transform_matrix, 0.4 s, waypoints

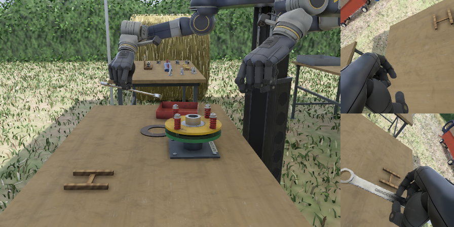R 520 -111 221, 6 6 -100, 73 68 9, 4, tips 16 32 107, 18 58 107, 6 45 63, -10 43 56, -22 42 51. L 428 339 272, 0 0 -100, -99 17 0, 17, tips 17 -24 106, 17 -69 108, 7 -44 74, -10 -40 66, -21 -39 59. Base. Camera 994 749 424, -58 -76 -28, -79 61 -1
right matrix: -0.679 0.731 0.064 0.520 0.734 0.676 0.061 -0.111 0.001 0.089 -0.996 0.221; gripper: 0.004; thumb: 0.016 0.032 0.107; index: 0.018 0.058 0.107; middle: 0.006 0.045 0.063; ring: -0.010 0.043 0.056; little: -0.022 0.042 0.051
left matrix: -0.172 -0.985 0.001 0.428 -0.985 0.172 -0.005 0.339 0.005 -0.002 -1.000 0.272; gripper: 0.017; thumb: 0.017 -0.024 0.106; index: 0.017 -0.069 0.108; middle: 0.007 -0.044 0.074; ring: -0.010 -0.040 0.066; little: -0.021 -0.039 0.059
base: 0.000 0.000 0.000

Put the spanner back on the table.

right matrix: -0.897 0.440 0.038 0.504 0.441 0.894 0.076 -0.237 -0.001 0.085 -0.996 0.172; gripper: 0.000; thumb: 0.017 0.039 0.102; index: 0.019 0.053 0.106; little: -0.021 0.041 0.052
left matrix: -0.172 -0.985 0.002 0.428 -0.985 0.172 -0.003 0.339 0.003 -0.002 -1.000 0.273
